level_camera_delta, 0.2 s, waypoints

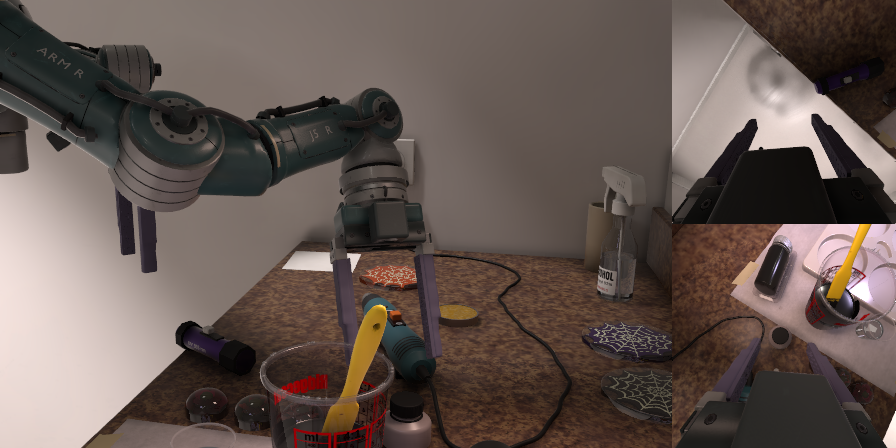R 55 274 619, 10 88 -46, -97 -1 -24, 68. L -252 252 862, 0 100 0, 53 0 -85, 80. Camera 359, 0 24 97, 100 0 0

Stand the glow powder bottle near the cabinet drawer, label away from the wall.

R507500497497514498500 L500500500500500500500
